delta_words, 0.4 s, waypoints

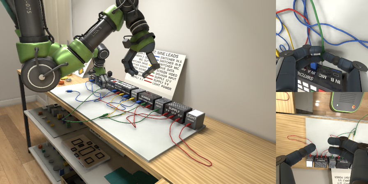R 16 171 658, -1 100 0, -82 -1 58, 25, tips 0 -22 130, 12 20 131, -12 21 131. L -190 398 1160, 25 95 -20, -63 32 71, 1, tips 0 9 126, 12 -9 130, -12 -8 130. Base. Camera 447, 2 33 95, 100 -7 0

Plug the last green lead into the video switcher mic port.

R right 0 ccw 1 close 1t500499500i500500500m500500500 L right 14 down 20 away 20 cw 1 tipright 1 close 1t500486491i500512492m500513492 B500500500
